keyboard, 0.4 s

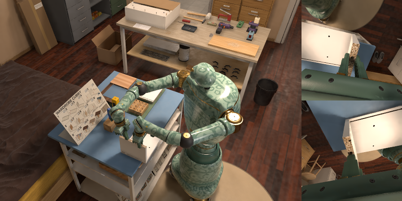R -158 1373 1089, 26 95 -16, 46 3 89, 0. L -69 1391 1045, -1 100 -1, -46 -1 -89, 15. Base. Camera 1562, 0 69 72, 100 0 0

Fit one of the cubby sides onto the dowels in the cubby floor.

R> f4 s1 L> f4 x15
